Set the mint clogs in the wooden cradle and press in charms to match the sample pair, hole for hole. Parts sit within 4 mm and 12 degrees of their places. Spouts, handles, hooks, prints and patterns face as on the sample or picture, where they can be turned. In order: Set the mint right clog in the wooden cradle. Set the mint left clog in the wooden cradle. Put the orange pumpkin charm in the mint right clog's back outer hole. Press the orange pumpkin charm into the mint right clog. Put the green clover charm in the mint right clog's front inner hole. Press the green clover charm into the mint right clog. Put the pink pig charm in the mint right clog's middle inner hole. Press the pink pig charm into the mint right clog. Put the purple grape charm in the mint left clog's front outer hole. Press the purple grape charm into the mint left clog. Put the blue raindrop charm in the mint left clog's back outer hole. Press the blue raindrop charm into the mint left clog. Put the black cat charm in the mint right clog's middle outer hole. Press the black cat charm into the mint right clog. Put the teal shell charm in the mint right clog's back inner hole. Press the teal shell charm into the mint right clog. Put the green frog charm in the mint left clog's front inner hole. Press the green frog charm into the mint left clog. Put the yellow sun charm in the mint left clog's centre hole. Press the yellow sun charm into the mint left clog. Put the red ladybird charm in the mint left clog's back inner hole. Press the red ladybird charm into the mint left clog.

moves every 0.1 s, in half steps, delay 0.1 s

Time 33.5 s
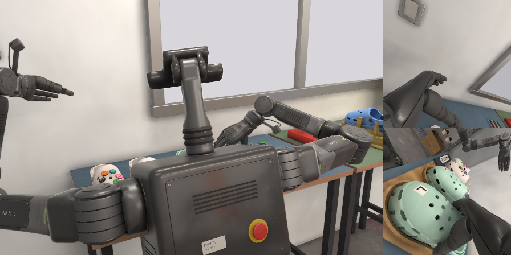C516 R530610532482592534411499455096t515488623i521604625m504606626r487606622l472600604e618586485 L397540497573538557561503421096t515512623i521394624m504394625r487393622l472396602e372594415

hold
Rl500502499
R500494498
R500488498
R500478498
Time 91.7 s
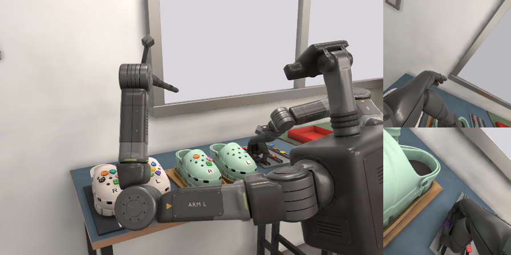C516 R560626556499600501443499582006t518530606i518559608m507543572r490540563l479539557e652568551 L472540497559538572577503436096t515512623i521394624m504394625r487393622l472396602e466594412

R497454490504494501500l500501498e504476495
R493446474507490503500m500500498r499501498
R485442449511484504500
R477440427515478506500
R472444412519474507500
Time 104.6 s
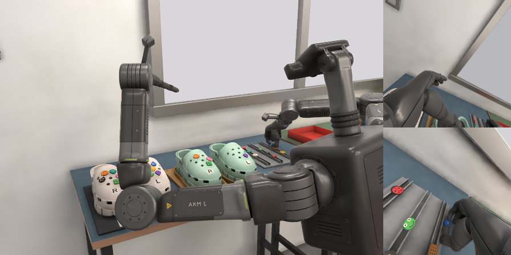C516 R585627600500600502472498596007t517531607i518561608m507544574r490540566l479539560e667572547 L472540497559538572577503436096t515512623i521394624m504394625r487393622l472396602e466594411

Rt500499499i500499499
Rt501502498i501498498m500499498r500500498l500500498
Rm500500497r500500497
Rt500504499i500497499m500500497l501500497
Rt500503499m500500497r500500497
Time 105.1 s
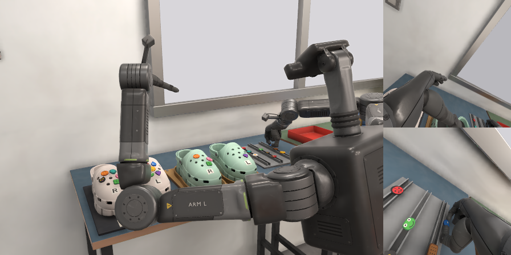C516 R585627600500600502472498596006t518531606i519560608m507544572r490540565l479539558e667572547 L472540497559538572577503436096t515512623i521394624m504394625r487393622l472396602e466594411

Rt500502499m500500497r500500497l501500498
Rm500500497r500500497l500500498
hold
Rm500500498r499501498l500501498
hold
hold
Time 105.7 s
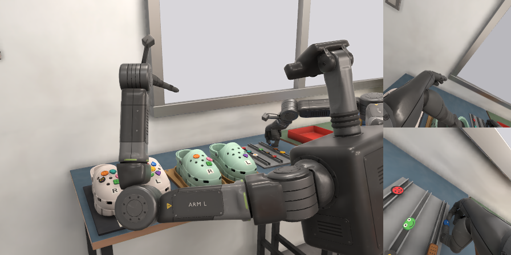C516 R585627600500600502472498596005t518532607i518560608m507544567r490541560l479540554e667572547 L472540497559538572577503436096t515512623i521394624m504394625r487393622l472396602e466594411

R502500501
hold
hold
R501500498
hold
Rt499502499i501495498r500501499
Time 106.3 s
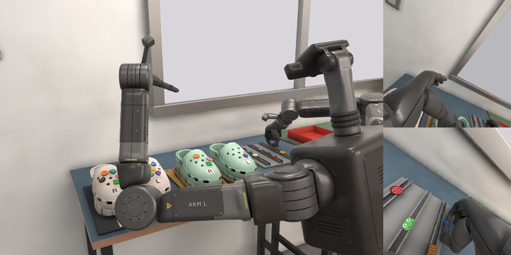C516 R585627600500600502472498596005t518532606i518560608m507544567r490541559l479540554e667572547 L472540497559538572577503436096t515512623i521394624m504394625r487393622l472396602e466594411

R501492498
R501478498
R500464496500496500500
R498458493500488500500
R493462484501478498500
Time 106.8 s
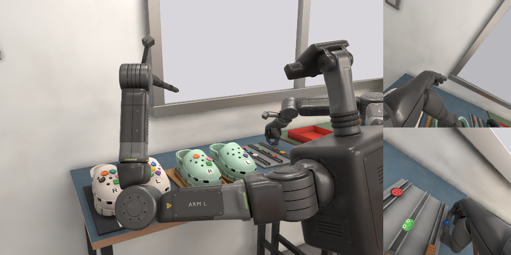C516 R585624600500600502472498596004t517532606i518560608m507544567r490541559l479540553e667571547 L472540497559538572577503436096t515512623i521394624m504394625r487393622l472396602e466594411

R486466475501470496500
R480470464502464494500
R475472458502460494500e503488497
R474476456502458494500e503488499
R473478453502458494500e498492499
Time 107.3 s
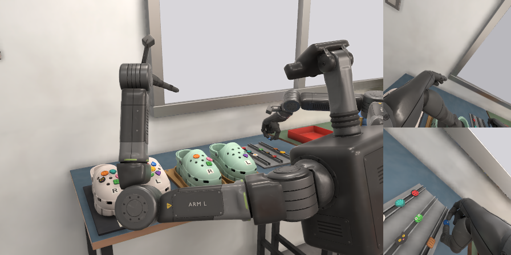C516 R581617594502600503449499586004t517532606i518560608m507544567r490541559l479540553e669569546 L472540497559538572577503436096t515512623i521394624m504394625r487393622l472396602e466593411

R472478451502458494500e497494497
R470478450503458497500
R471478448503456497500
R471482448502456494500
R469482447502458494500
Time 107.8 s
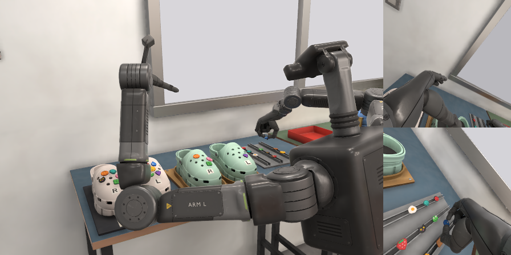C516 R575612583505600507423499563004t517532606i518560608m507544567r490541559l479540553e668567545 L472540497559538572577503436096t515512623i521394624m504394625r487393622l472396602e466594412

R469482447502458494500
R469482447502458494500
R471482448502458494500e481486504
R469484447502458494500
R469482447501458496500
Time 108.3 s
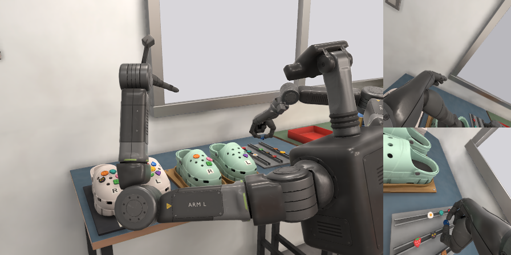C516 R567608571507599511406503533004t517532606i518560608m507544567r490541559l479540553e665566547 L472540497559538572577503436096t515512623i521394624m504394625r487393622l472396602e466594412

R470482445501458496500
R472482446503458497500
R472484446505456498500
R472484446506458500500
R472484446506458502500e473490504
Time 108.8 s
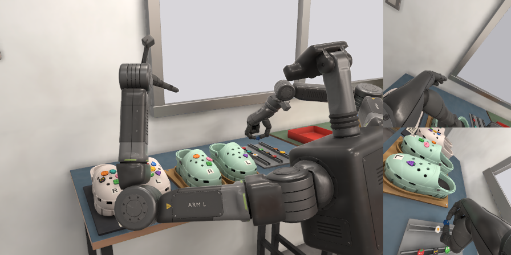C516 R560604558505599516400506498004t517532606i518560608m507544567r490541559l479540553e659563548 L472540497559538572577503436096t515512623i521394624m504394625r487393622l472396602e466594412

R472484446506458502500
R473484449506458502500
R473486449506458500500
R473484449506458500500
R473486449506458500500
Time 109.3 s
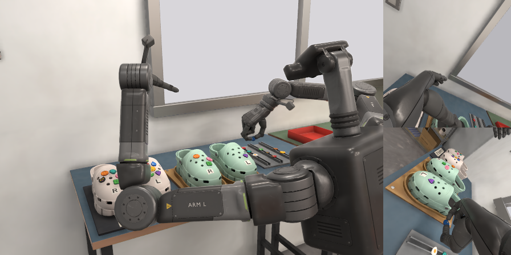C516 R552601546498598522407506464004t517532606i518560608m507544567r490541559l479540553e652562549 L472540497559538572577503436096t515512623i521394624m504394625r487393622l472396602e466594412

R473486449506456502500
R474486451506458502500e462494505
R474486451506458502500
R475486454506458500500
R475490454506458500500
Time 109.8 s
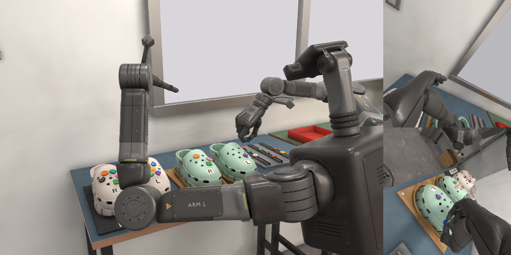C516 R545598535488596525425508435004t517532606i518560608m507544567r490541559l479540553e643561550 L472540497559538572577503436096t515512623i521394624m504394625r487393622l472396602e466594412

R476492456506458500500
R478494462504460501500
R482494469504464501500
R489498479504472501500
R494502487504478501500e481500499
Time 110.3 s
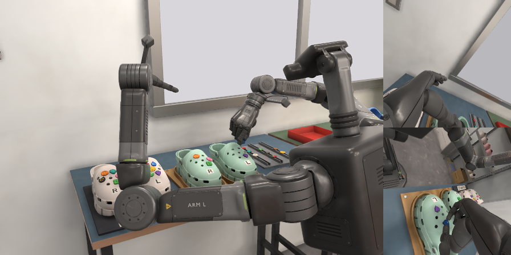C516 R539597525480595524450511414004t517532606i518560608m507544567r490541559l479540553e632562551 L472540497559538572577503436096t515512623i521394624m504394625r487393622l472396602e466594412

R498504495
R500502500502494501500
hold
hold
hold
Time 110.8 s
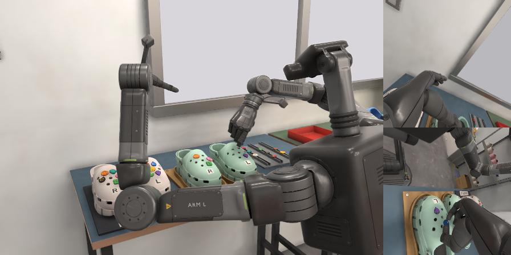C516 R537597524477594523460512409004t517532606i518560608m507544567r490541559l479540553e630562551 L472540497559538572577503436096t515512623i521394624m504394625r487393622l472396602e466594412

hold
hold
R504496500
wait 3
R502504501497508501500
R499508502497514503500
R499514502497518503500
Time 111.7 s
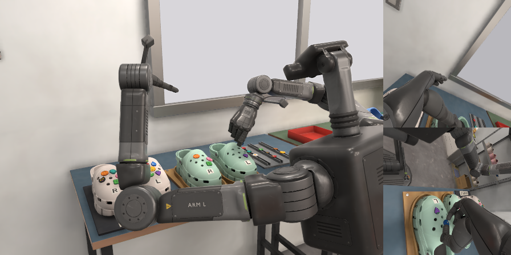C516 R538597524477595523458512410004t517532606i518560608m507544567r490541559l479540553e630562551 L472540497559538572577503436096t515512623i521394624m504394625r487393622l472396602e466594412

R499514504499518504500
R499516504499512504500
R498518506499506502500
hold
Rt500501500i501494497
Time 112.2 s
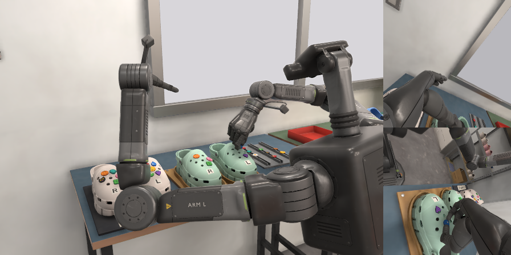C516 R537601525477594524448509415004t517533606i518560608m507544567r490541559l479540553e632563551 L472540497559538572577503436096t515512623i521394624m504394625r487393622l472396602e466594412

hold
hold
R502502501496514505500
R502502501493526508500
R504500500493524506500
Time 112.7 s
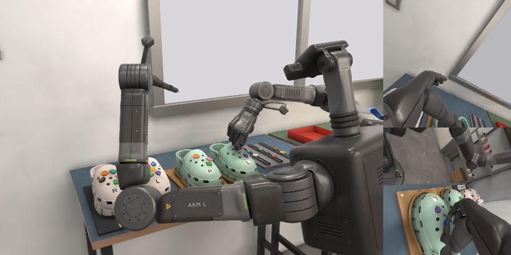C516 R536602525478594524446508416004t517532606i518560608m507544567r490541559l479540553e632564552 L472540497559538572577503436096t515512623i521394624m504394625r487393622l472396602e466594412

R504498500
hold
hold
hold
hold
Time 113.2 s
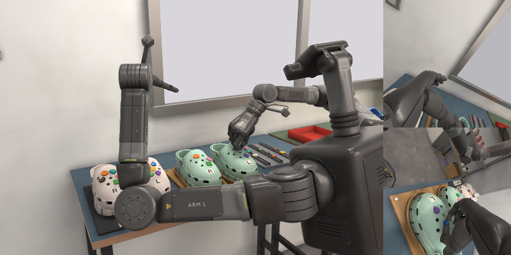C516 R537602525478595524437505422005t517532607i518559608m507544567r490541559l479540553e635564552 L472540497559538572577503436096t515512623i521394624m504394625r487393622l472396602e466594412

hold
R500500500
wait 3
Rt500501500i500497499
Rt500499500i500499500
Ri500501500
Rt500498500i500502500
Rt500497500i500503500
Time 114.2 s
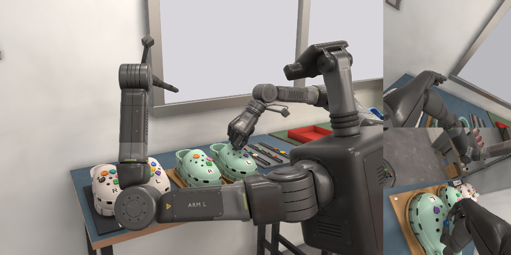C516 R536602525478595524437505422006t517531607i518559608m507544567r490541559l479540553e635564552 L472540497559538572577503436096t515512623i521394624m504394625r487393622l472396602e466594412

Rt500497501i500504500
Rt500497500i499505500m500500502r500500502l500500502
Rt500499500m500500505r500499504l500499504
Rt500500499m500500506r500499504
Rr500499504l501499503
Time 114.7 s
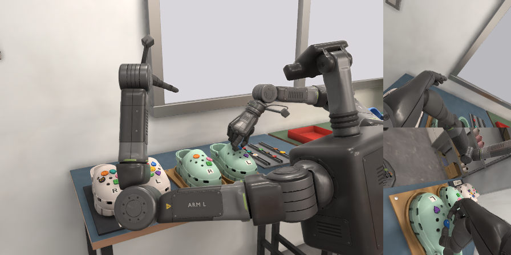C516 R536602525478595524437505422013t517527607i517566608m507544569r490541561l478540555e635564552 L472540497559538572577503436096t515512623i521394624m504394625r487393622l472396602e466594412

R503496499m499500503r500500502l500500502
R503492499r500500502l500500502
R504488500
R502486501r500500501e501492498
R501488503r500500501e501492498
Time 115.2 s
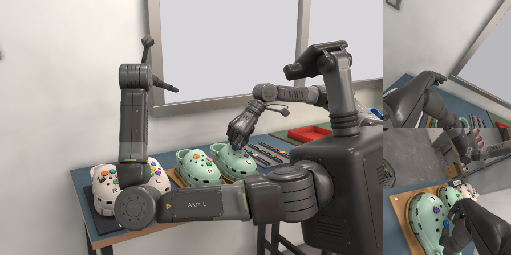C516 R536601525478595524437505422013t517527607i517566608m506544574r490540565l478539559e635563552 L472540497559538572577503436096t515512623i521394624m504394625r487393622l472396602e466594412

hold
hold
hold
hold
R507500498498516506500
R510502495495530509500
